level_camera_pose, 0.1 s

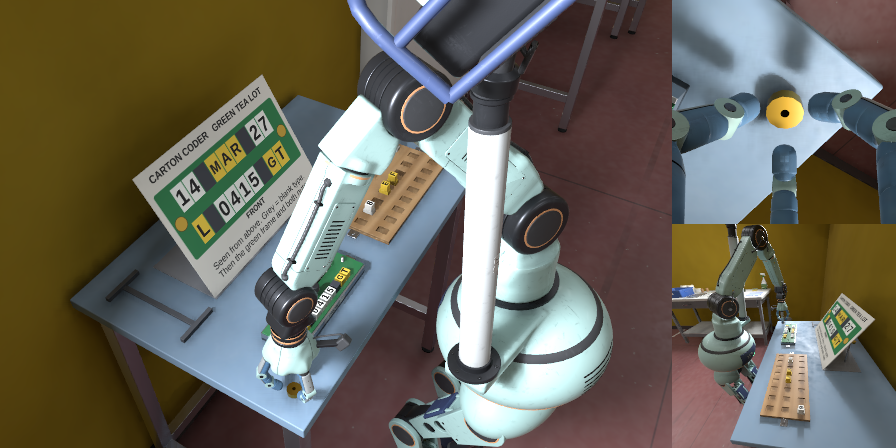R -78 1013 607, 0 100 0, -42 0 -91, 37, tips 0 -26 146, 23 13 147, -23 14 146. Base. Camera 1049, 0 71 71, 100 0 0
R480753402500600500458500409037t500500500i500500500m500500500 B500500500

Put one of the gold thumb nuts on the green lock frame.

R480757402500600500458500409029t500504500i495497500m504498500
